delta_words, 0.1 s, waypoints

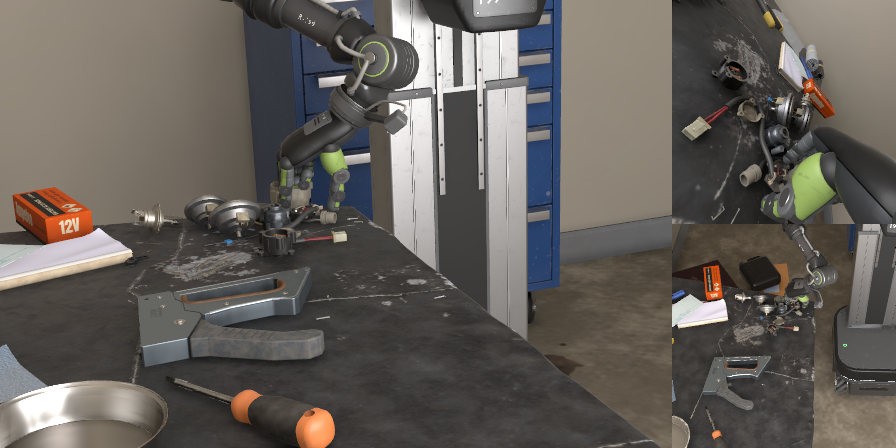R -58 407 1420, -1 98 21, -100 0 -7, 31, tips 16 18 113, 17 82 113, 6 50 71, -12 46 64, -25 44 58. Camera 429, -2 30 96, 100 5 0

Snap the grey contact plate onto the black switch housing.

R right 4 down 2 away 1 tipnear 1t500500500i500500501m500500500r500500500l500500500
